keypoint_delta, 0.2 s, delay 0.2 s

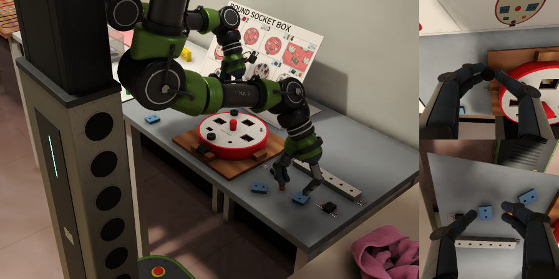R 216 768 975, -5 100 4, -80 -7 59, 42, tips 0 -30 146, 12 29 147, -12 29 147. L 73 757 1407, -4 100 7, 50 8 -86, 16, tips 0 17 145, 12 -16 146, -12 -17 146. Base. Camera 836, 0 55 84, 100 -1 0

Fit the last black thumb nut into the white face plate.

R500500500504500498496500503t500500500i500500500m500500500 L550474405495498513502501481t500493497i500507498m500505498
